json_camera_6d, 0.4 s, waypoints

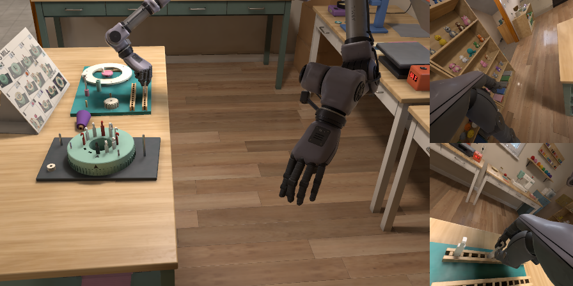R -296 -251 1952, 2 83 55, 95 17 -28, 0, tips 15 40 124, 21 54 125, 5 44 65, -12 41 57, -27 39 53. L 188 84 1013, -3 84 55, 62 -42 67, 96, tips 15 12 123, 26 -105 124, 5 -106 125, -16 -106 122, -40 -102 103. Base. Camera 947, 3 -84 -55
{"right": {"position": [-0.296, -0.251, 1.952], "rotation": [0.322, -0.528, 0.786, 0.947, 0.166, -0.276], "gripper": 0.000, "thumb": [0.015, 0.040, 0.124], "index": [0.021, 0.054, 0.125], "middle": [0.005, 0.044, 0.065], "ring": [-0.012, 0.041, 0.057], "little": [-0.027, 0.039, 0.053]}, "left": {"position": [0.188, 0.084, 1.013], "rotation": [-0.784, -0.358, 0.507, 0.620, -0.416, 0.666], "gripper": 0.096, "thumb": [0.015, 0.012, 0.123], "index": [0.026, -0.105, 0.124], "middle": [0.005, -0.106, 0.125], "ring": [-0.016, -0.106, 0.122], "little": [-0.040, -0.102, 0.103]}, "base": [0.000, 0.000, 0.000]}

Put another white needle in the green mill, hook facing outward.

{"right": {"position": [-0.306, -0.265, 1.898], "rotation": [0.516, -0.474, 0.713, 0.856, 0.267, -0.442], "gripper": 0.000, "thumb": [0.017, 0.049, 0.121], "index": [0.020, 0.044, 0.121], "middle": [0.005, 0.045, 0.063], "ring": [-0.011, 0.041, 0.057], "little": [-0.027, 0.040, 0.051]}, "left": {"position": [0.188, 0.083, 1.014], "rotation": [-0.784, -0.358, 0.507, 0.620, -0.416, 0.666], "gripper": 0.096, "thumb": [0.015, 0.012, 0.123], "index": [0.026, -0.105, 0.124], "middle": [0.005, -0.106, 0.125], "ring": [-0.016, -0.106, 0.122], "little": [-0.040, -0.102, 0.103]}, "base": [0.000, 0.000, 0.000]}
